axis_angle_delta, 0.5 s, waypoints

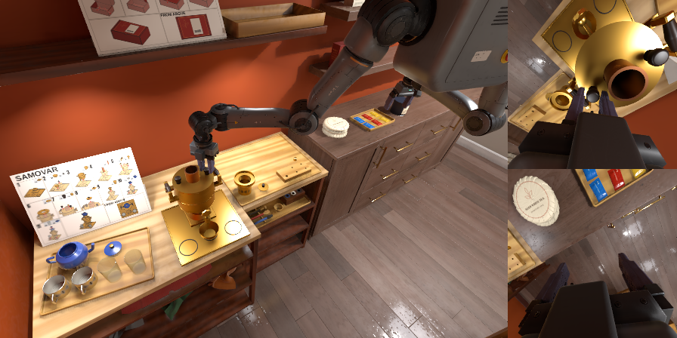R 367 -270 1108, 16 -1 -99, -7 -100 0, 94. L 218 710 1036, 2 0 -100, 58 82 1, 30. Base. Camera -565 763 1732, 71 -22 -67, -28 -96 3

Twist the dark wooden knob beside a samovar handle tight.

right position: 0.0 0.0 0.0
left position: 0.0 0.0 0.0; rotation: 0.00 0.00 1.00 37.6; gripper: 2.9
base: 0.0 0.0 0.0
